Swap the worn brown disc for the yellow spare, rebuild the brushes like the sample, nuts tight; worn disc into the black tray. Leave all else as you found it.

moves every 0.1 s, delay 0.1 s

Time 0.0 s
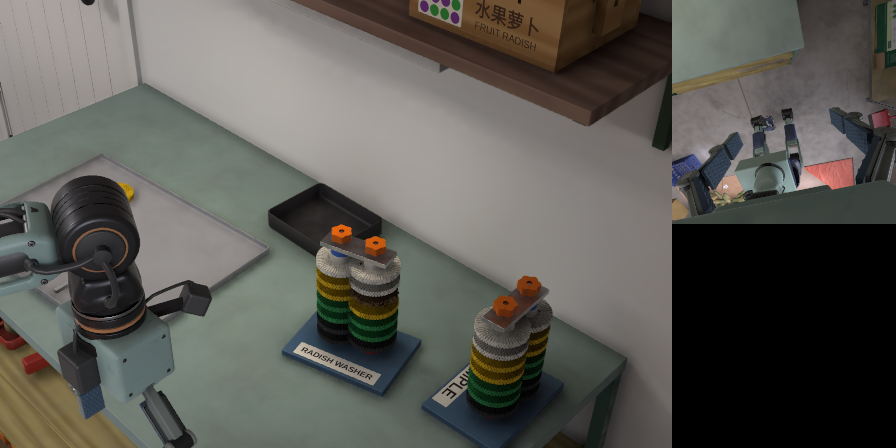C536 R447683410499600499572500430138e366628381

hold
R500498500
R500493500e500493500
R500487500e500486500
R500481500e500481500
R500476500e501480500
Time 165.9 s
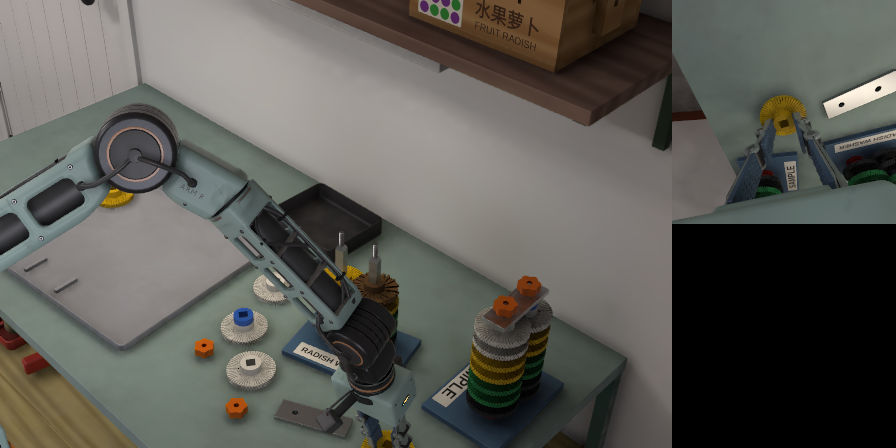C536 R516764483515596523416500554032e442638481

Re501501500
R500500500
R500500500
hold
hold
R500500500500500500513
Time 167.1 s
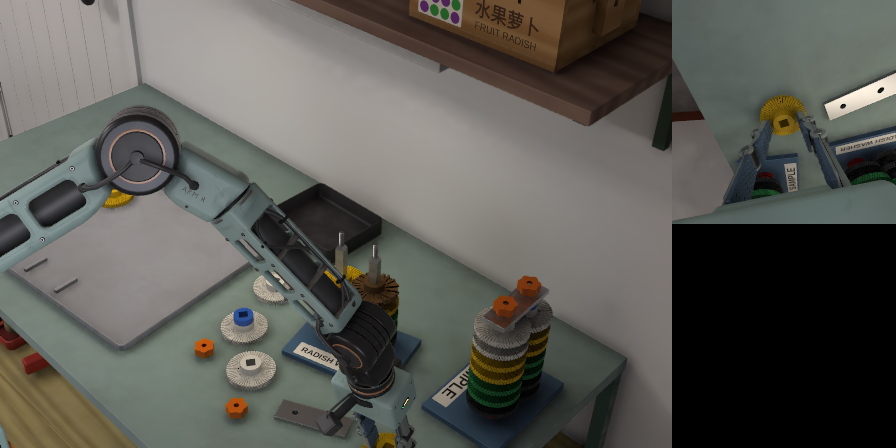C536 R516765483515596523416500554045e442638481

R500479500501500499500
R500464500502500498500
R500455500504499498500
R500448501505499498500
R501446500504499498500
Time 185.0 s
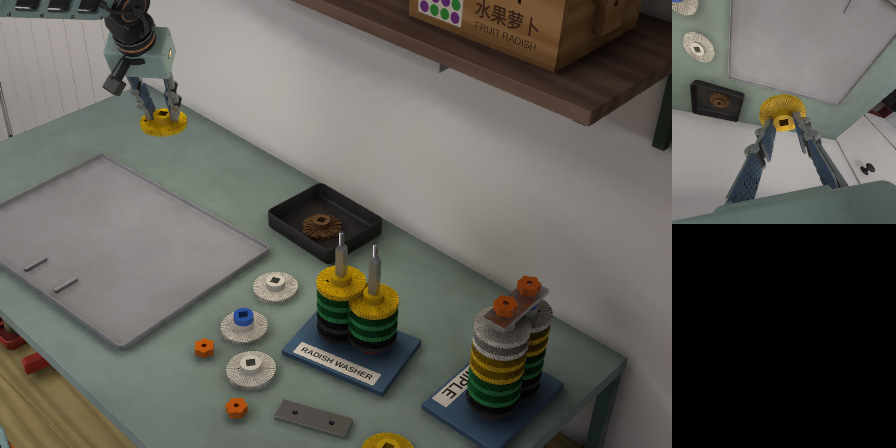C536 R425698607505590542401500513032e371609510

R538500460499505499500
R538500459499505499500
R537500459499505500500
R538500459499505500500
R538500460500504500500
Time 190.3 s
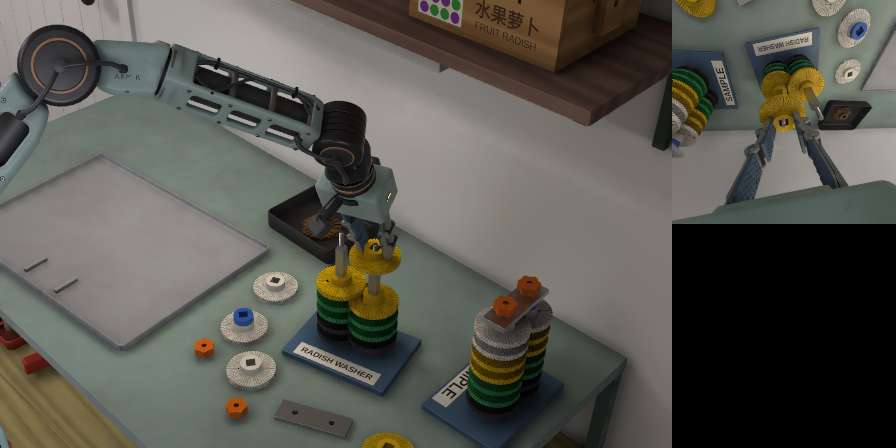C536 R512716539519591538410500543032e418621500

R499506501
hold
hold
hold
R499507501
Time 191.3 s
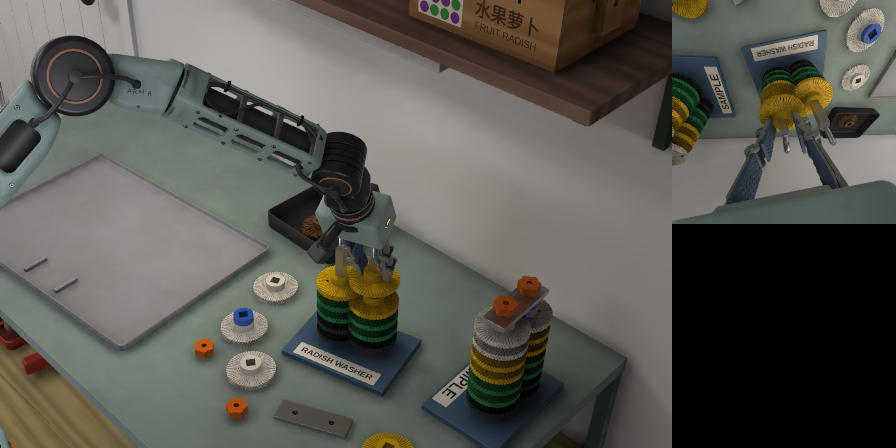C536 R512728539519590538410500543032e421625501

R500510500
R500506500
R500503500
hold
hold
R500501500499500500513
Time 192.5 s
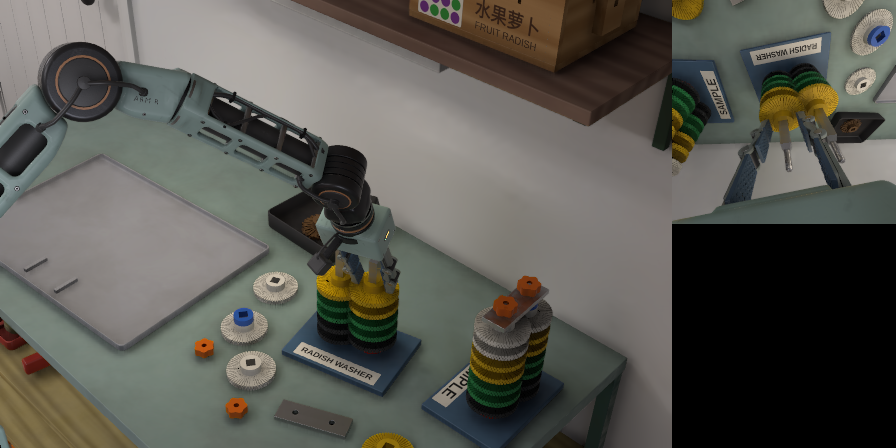C536 R512733539518591538410500543045e423627502

R500485500
R500476500
R500472500
R500469500
R500470500
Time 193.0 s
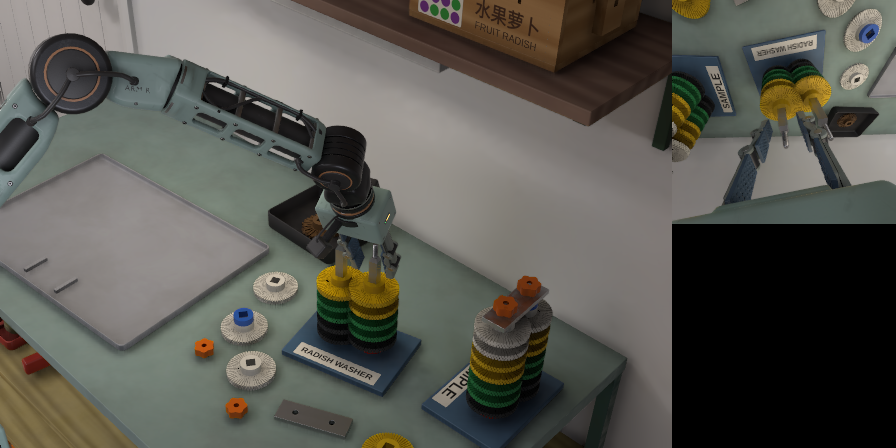C536 R512723539519591538410501543045e420624500

R500470501
R500471499
R502472486500501501500
R502477470499502501500
R503487456498502501500e499491488
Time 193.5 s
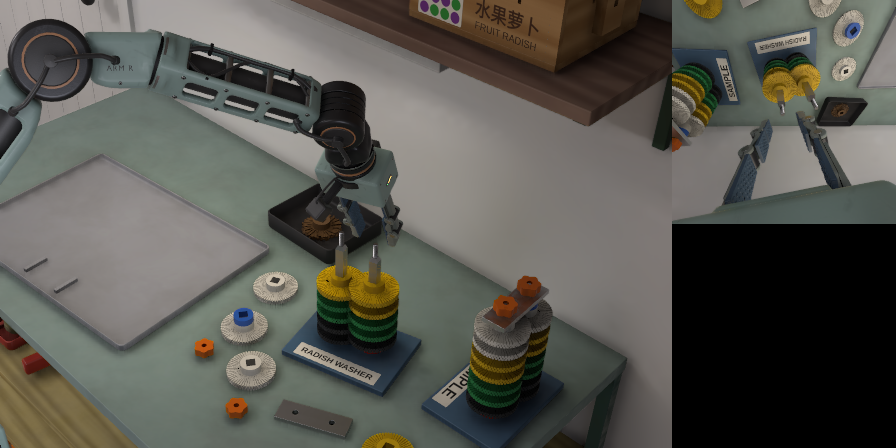C536 R512708537518591537410500544045e416618498

R504496449498502502500
R505500445498502502500
R505501444497502501500
R503506446497502501500
R503512449497502502500
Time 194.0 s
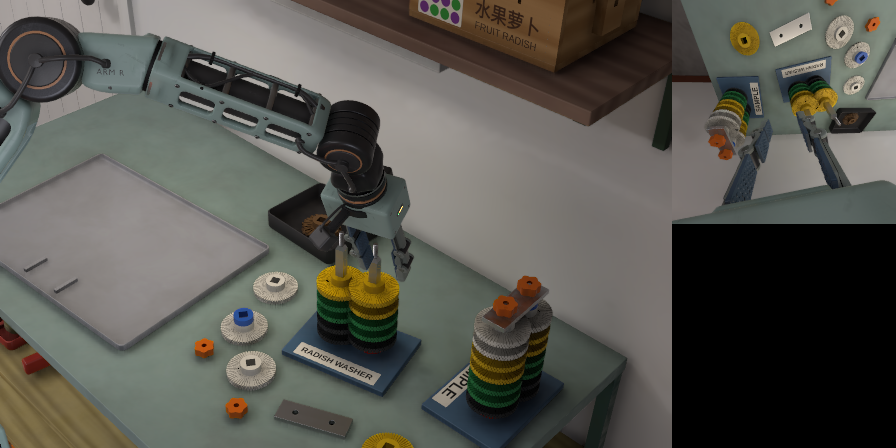C536 R514704509518593533412500547045e418614489

R504523451497502502500
R504533458498502501500
R502543470498502501500
R501550480497502501500
R501553489497502501500
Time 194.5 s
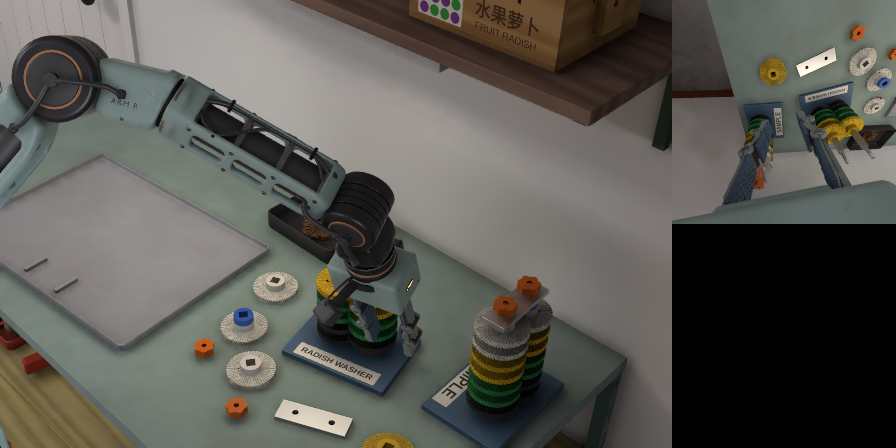C536 R516718487516594529414499550045e425618483

R500553495497503501500
R500554498497503501500e518526510
R500553500498502501500e517528510
R500544500498501501500e514523506
R499531499e509516503
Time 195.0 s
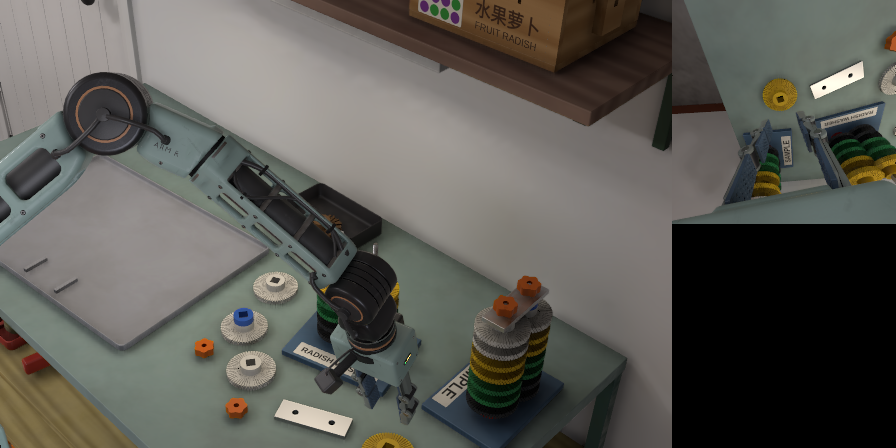C536 R516747484515596524416499554045e436631486

R500518500e505509501
R500511500
R501504500
R500502500500501500500
hold
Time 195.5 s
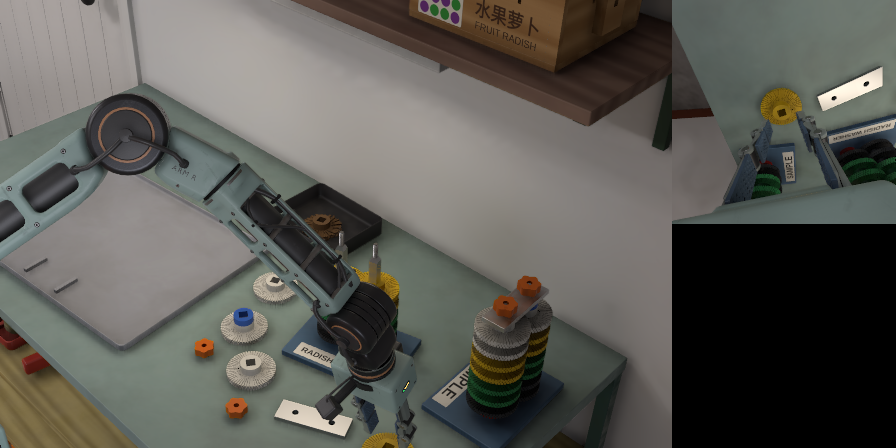C536 R516757483515596523416500554045e439636487

hold
hold
R500507500
R501515499
R501516499
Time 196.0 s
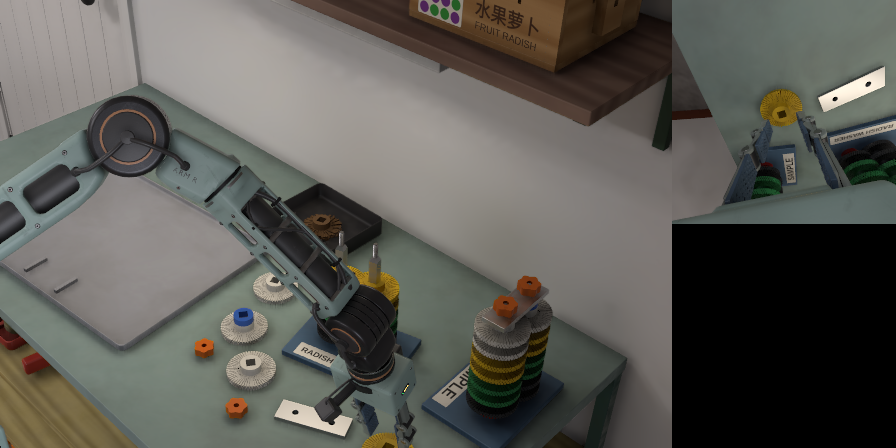C536 R516759483515596523416500555045e439637487

R500512500
R499508500
R500504500
hold
hold
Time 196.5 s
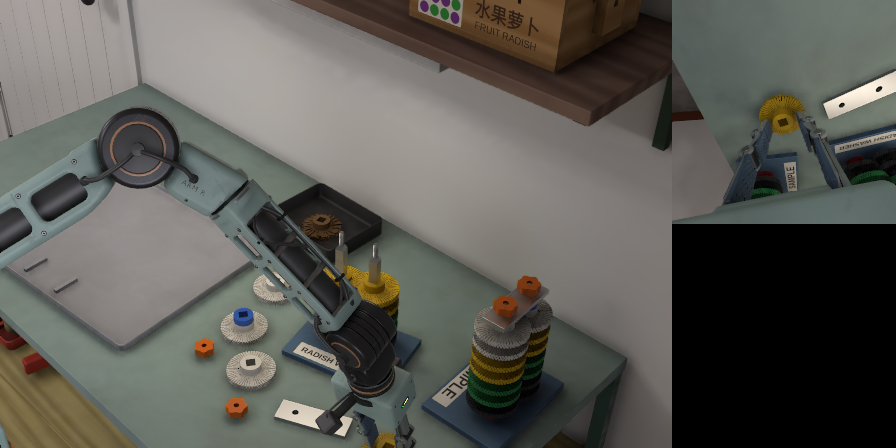C536 R516764483515596523416500555045e441641486

R500500500500500500460
R500500500500500500460
R500500500500500500460
R500500500500500500461
hold
hold
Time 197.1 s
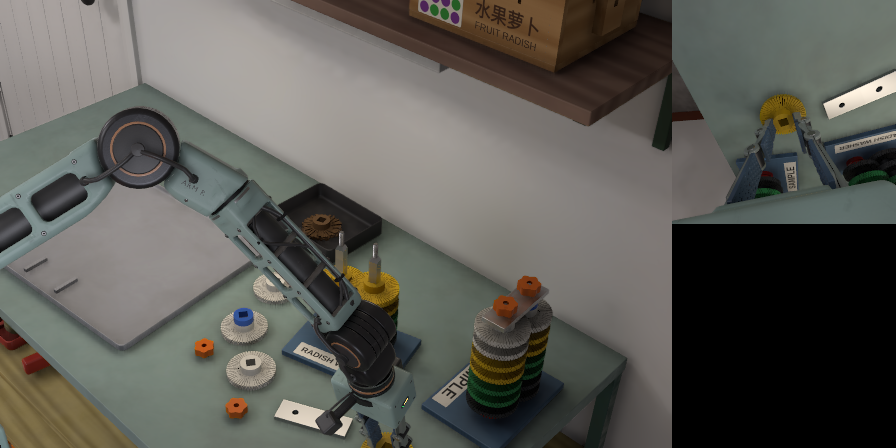C536 R516764483515596523416500555032e441641486

hold
hold
hold
hold
R500491500
R500480500
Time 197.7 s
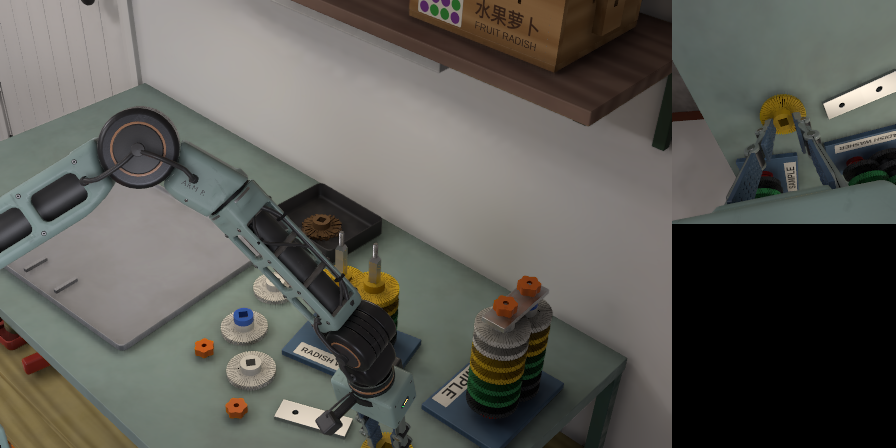C536 R516764483515596523416500555032e441641486

R500464500
R500453500
R500445501
R500445500
R500444501
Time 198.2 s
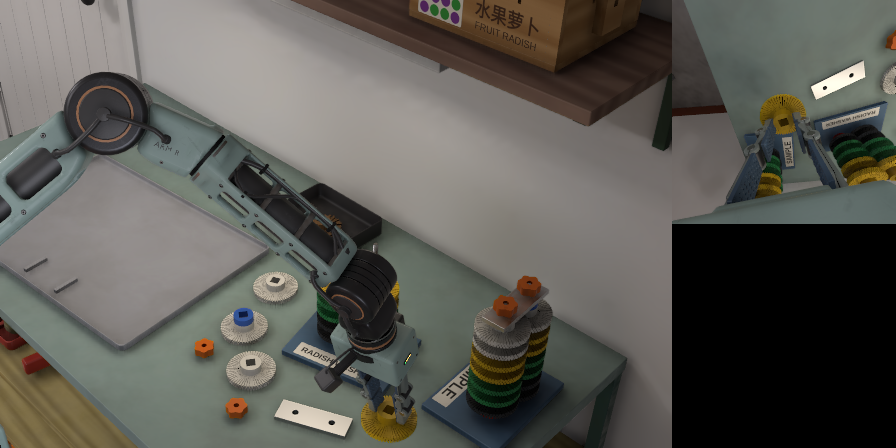C536 R516741483515596523416500555032e434630487

R500445502
R499446507
R497447513e481483503
R494454523e480486508
R492460533e479488510
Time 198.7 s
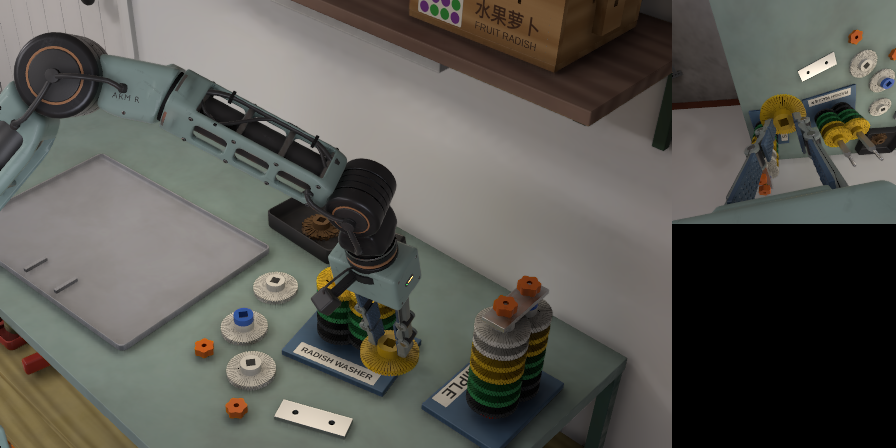C536 R515712487515596523416500555032e424618486

R489471543
R487482548
R487491553
R486496554
R485500554
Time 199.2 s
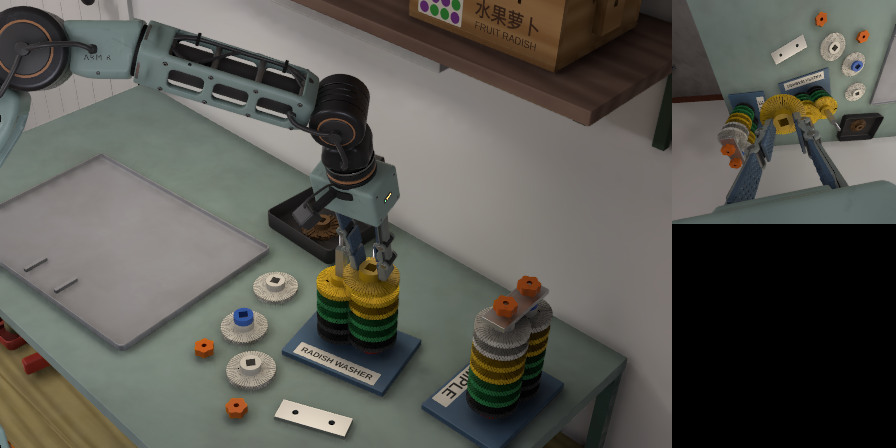C536 R509701512515596522416500555032e414613493

R485500554501499500500
R486500553
R486502551
R489506542
R492509531501500499500
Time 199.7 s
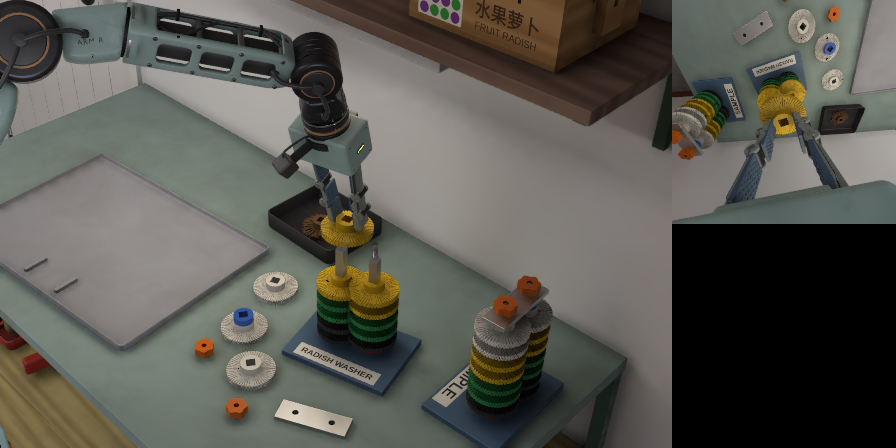C536 R501701540514596522416500554032e407616503

R495509517
R498507506
R500504501
R500503500
hold
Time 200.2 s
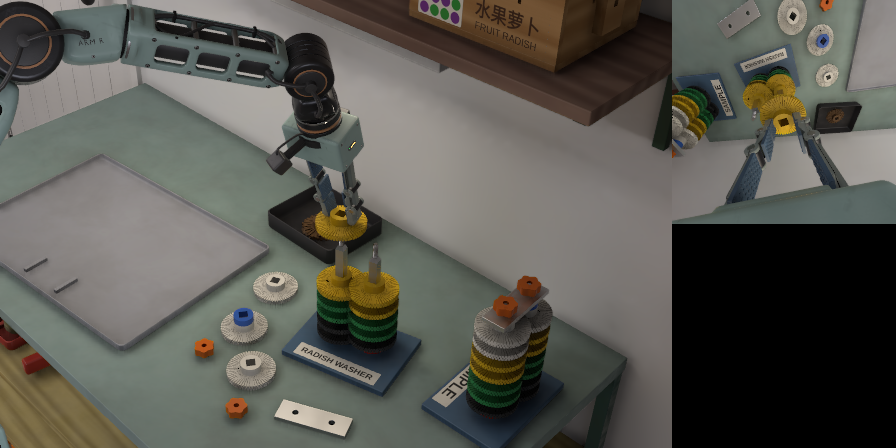C536 R499705546515596523416500554032e406618507

hold
hold
R500506500
R500513500
R501518500
R500520500
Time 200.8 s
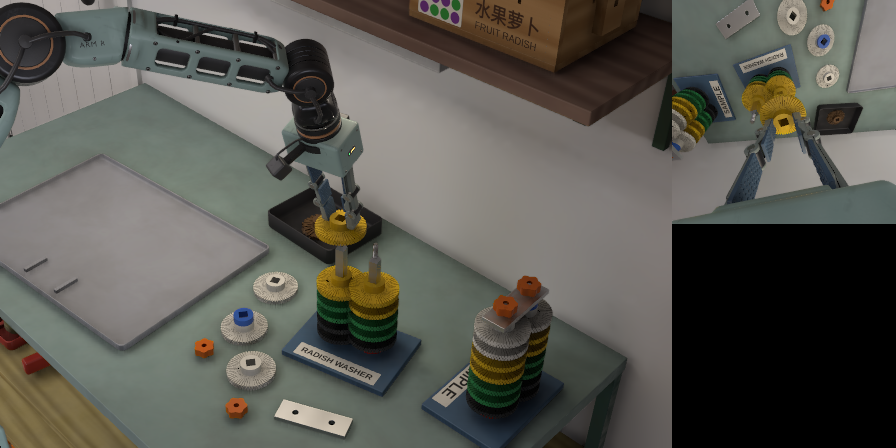C536 R499708546515596523416500554032e407619507

R500520500
R500517500e502508507
R500513500e501507506
R500509500e501504503
R500504500e501501501
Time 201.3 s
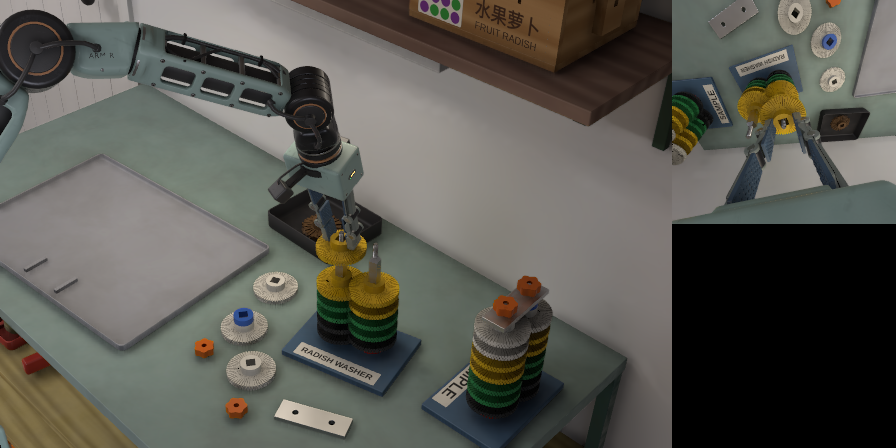C536 R499717546515596523416500554032e408623510

R500502499e501500500
Re501500500
R500500500
hold
hold
R500508500
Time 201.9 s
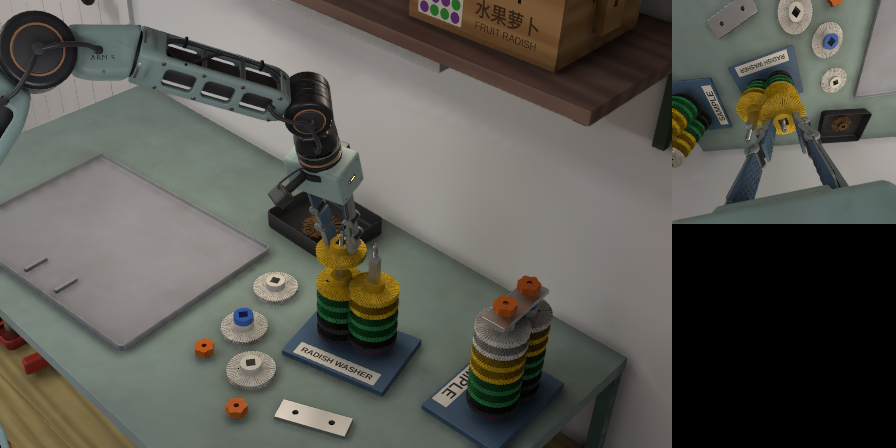C536 R499719546515596523416500554032e408623510

R500516500
R500522500
R500521500
R500516500
R500509499
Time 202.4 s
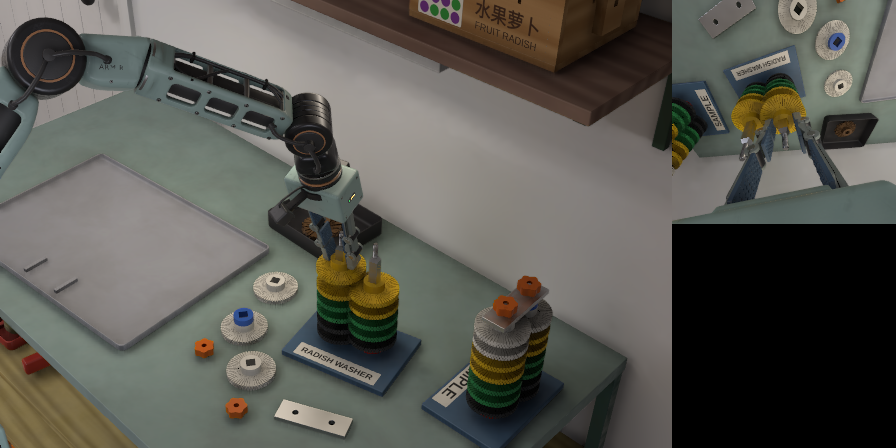C536 R499728547515596523416500554032e410626512

R500504499
R500502500
hold
R500502500
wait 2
R500502500499500500513
hold
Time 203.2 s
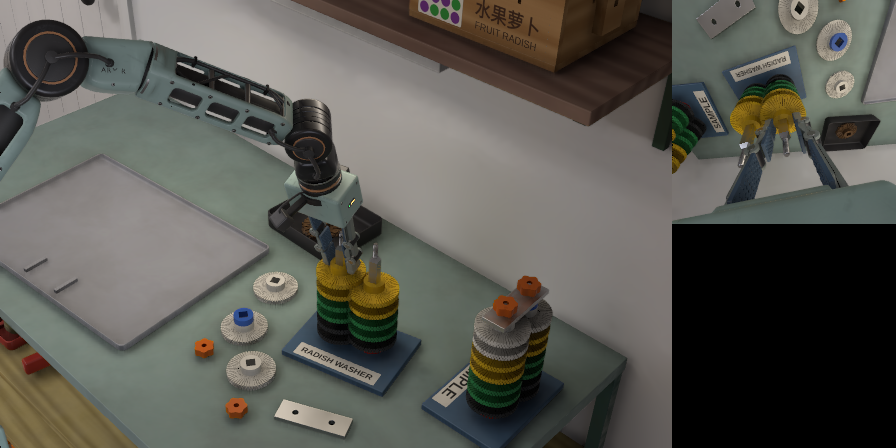C536 R499729546515596523416500554032e411626512

R500502500500500500500
hold
hold
hold
R500491500
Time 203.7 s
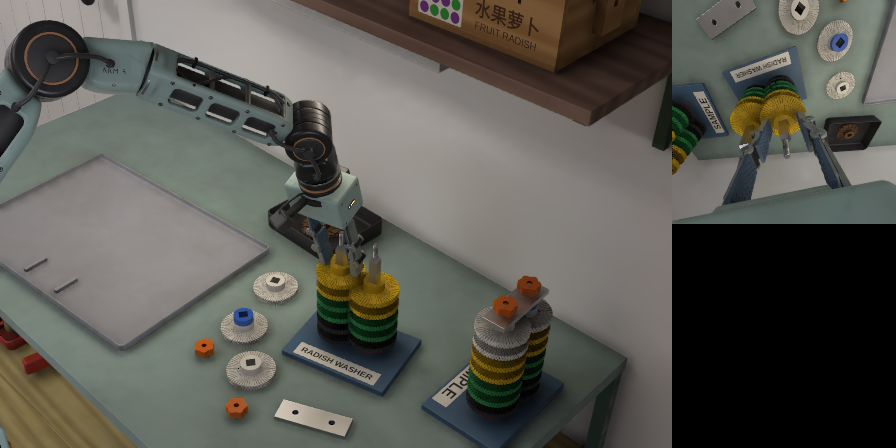C536 R499730546515596523416500554045e411627512

R500480500
R500471500
R500467500
R500464501
R498464503
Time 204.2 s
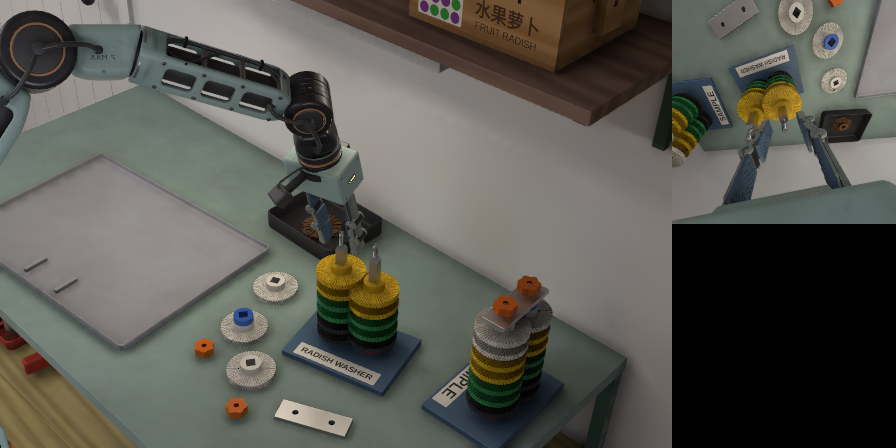C536 R499717546515596523416500554045e408623510

R490469511500499500500
R480476522500497501500
R470487532500496501500
R465497538500495500500
R464506539500495500500
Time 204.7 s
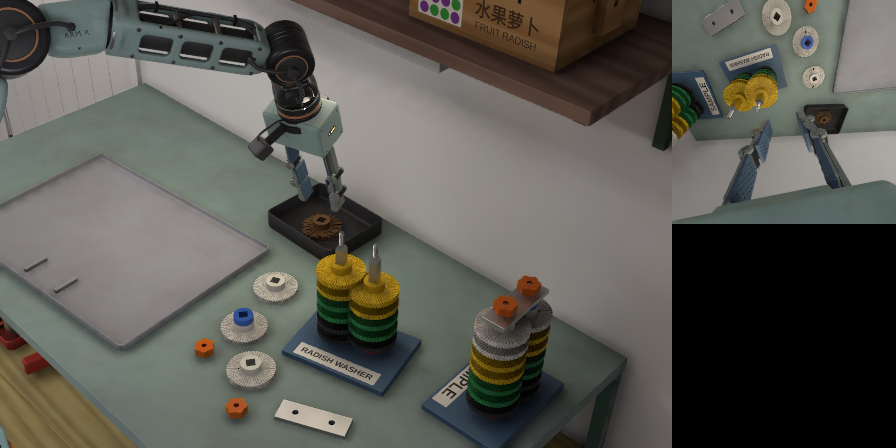C536 R490704557514596524414500551045e401618509

R464513539500496500500
R468523534500496500500
R471533531500495500500
R479543522500495500500
R487549514500496500500e501518516
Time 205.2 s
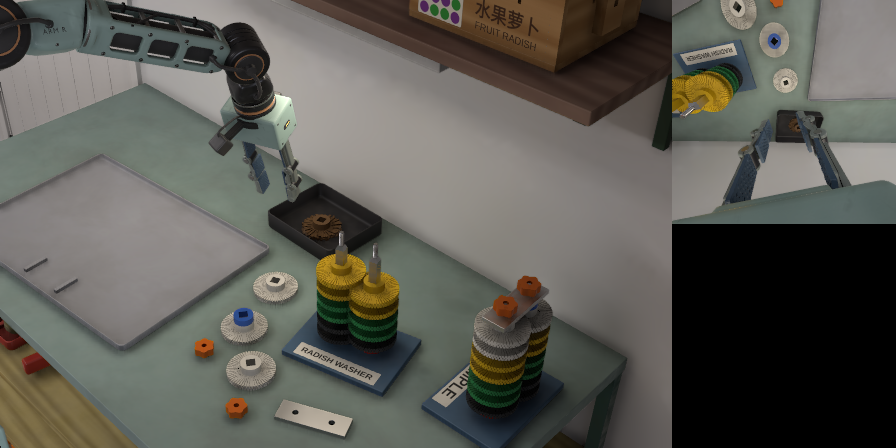C536 R472716575512596524410500543045e392620516

R493553508501496500500e506520515
R497555503501495500500
R500553499500496500500
R500552498500496500500
R500544500500497500500
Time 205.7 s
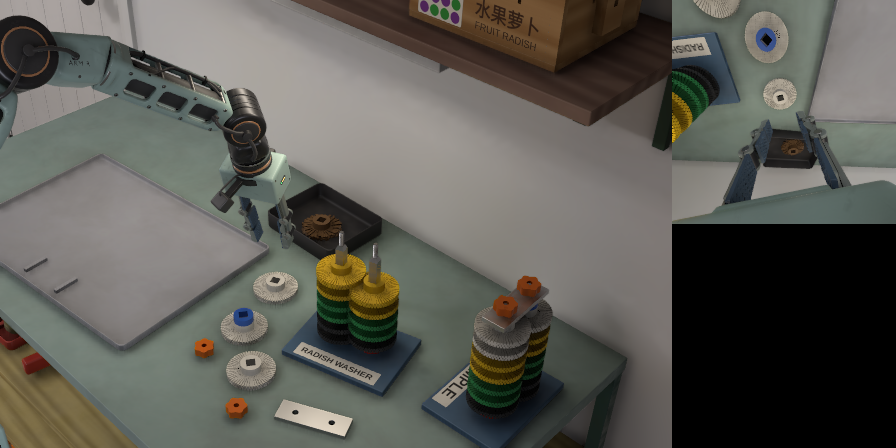C536 R470744578510596525407500536045e396631523

R501531500500498500500
R500519500
R500510499
R499504500
R500502500
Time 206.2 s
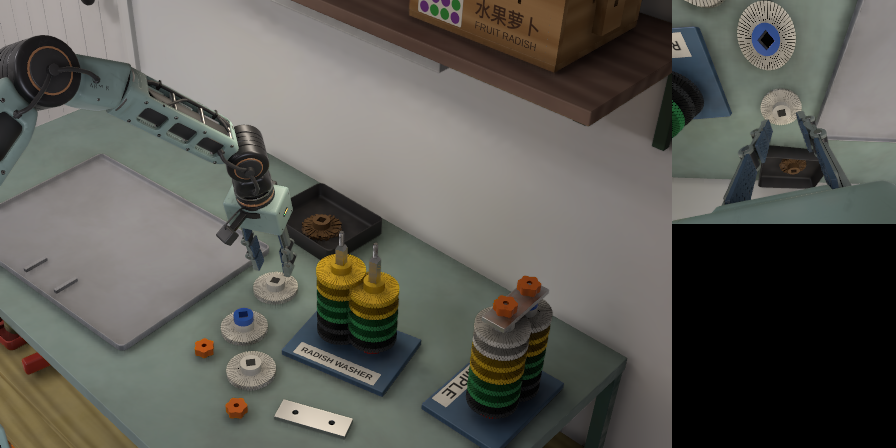C536 R470757578509596525406500533045e401638526

hold
hold
hold
R501507500
R502514500
R502516500
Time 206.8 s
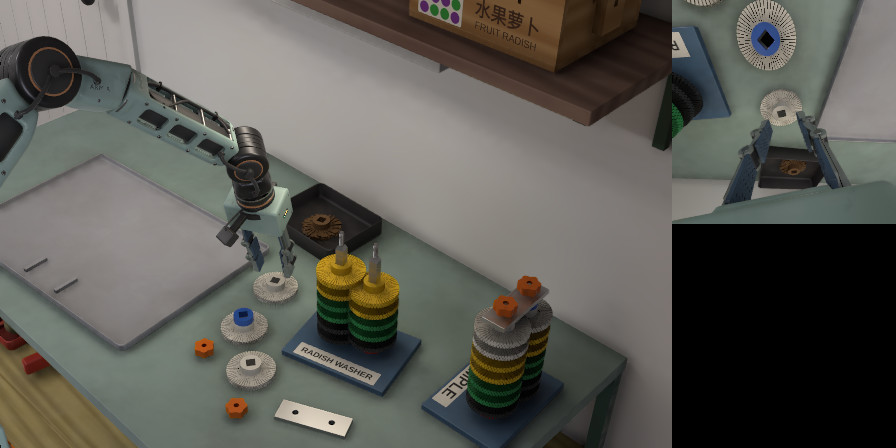C536 R470758578509596526406500533045e402639526

R501512500501500500500
R500508499
R500505499
hold
hold
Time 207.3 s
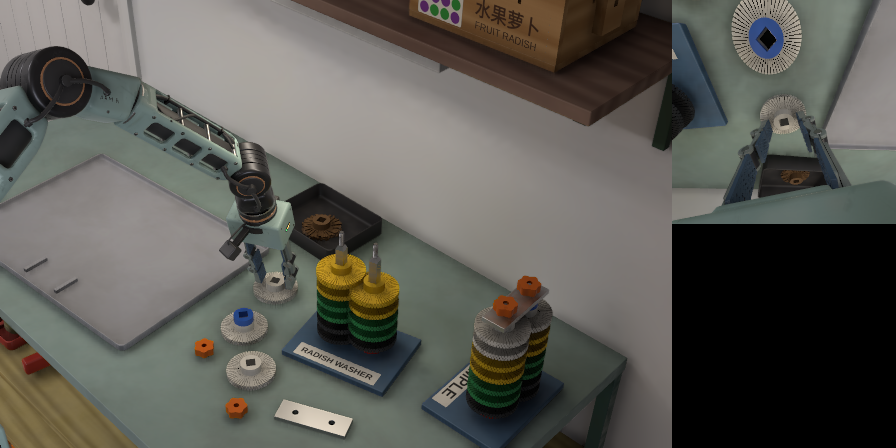C536 R470764578509596526406500533045e404642527

R500500500500500500460
R500500500500500500460
R500500500500500500460
R500500500500500500464
hold
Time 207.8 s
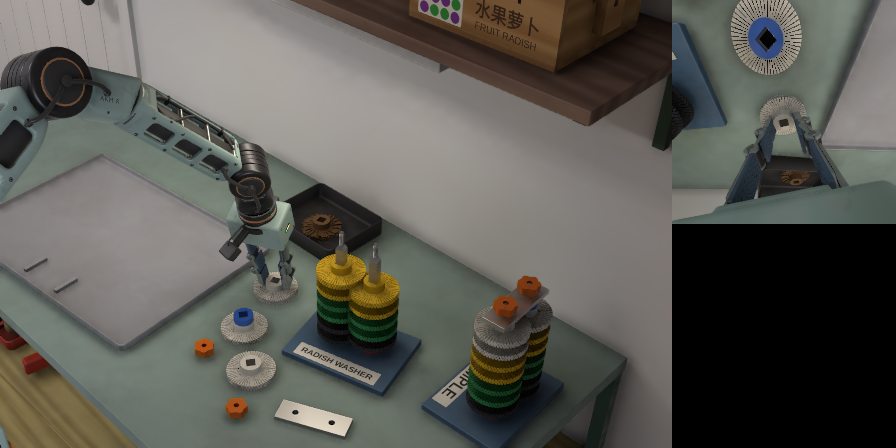C536 R470764578509596526406500533033e404642527

hold
hold
hold
R500491500
R500481501
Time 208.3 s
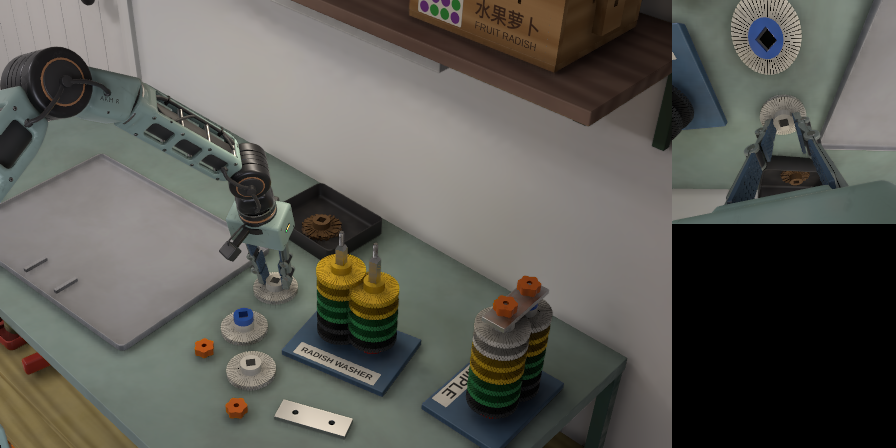C536 R470764578509596526406500533032e404642527

R500466501500501500500
R500456500500502500500
R500449500500502500500
R499449500500502500500
R500448500499502500500
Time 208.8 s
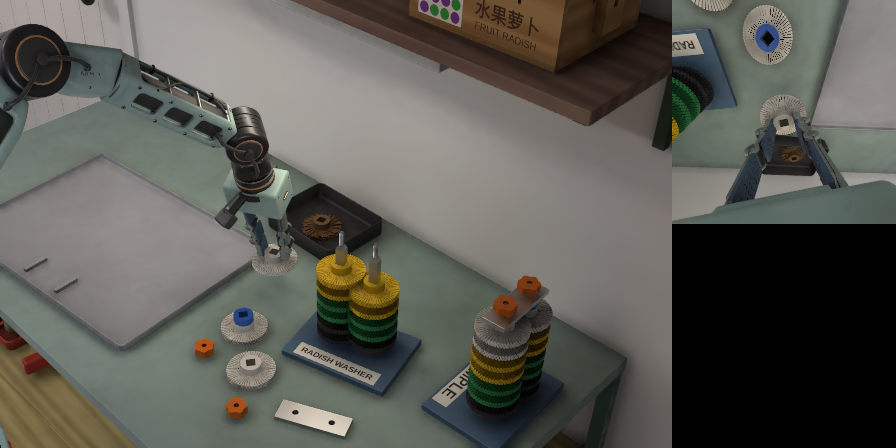C536 R470746578510596526406500535032e399632523

R500448500499502501500
R503446498500503501500
R506449495500503500500
R513452488500502500500e497487489
R520458482500502500500
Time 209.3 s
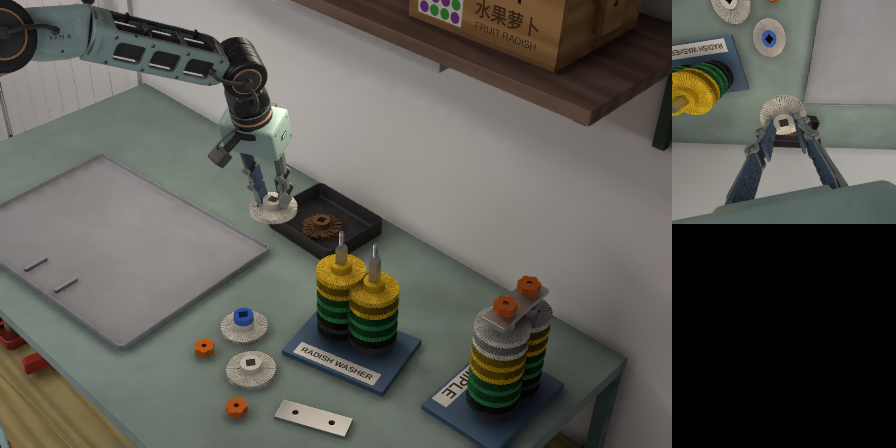C536 R472717577511596525408500540032e393621517

R528467475500503500500
R533477469500503500500
R537486466500502500500
R538493464500502500500
R539499464500503500500
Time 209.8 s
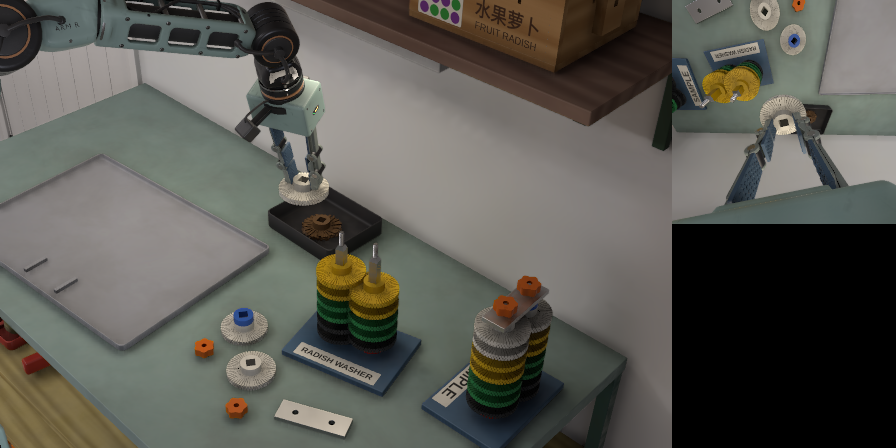C536 R487701563512596525410500544032e399618511

R538500465
R538501464500502500500
R536503467500503499500
R528506474
R519509483
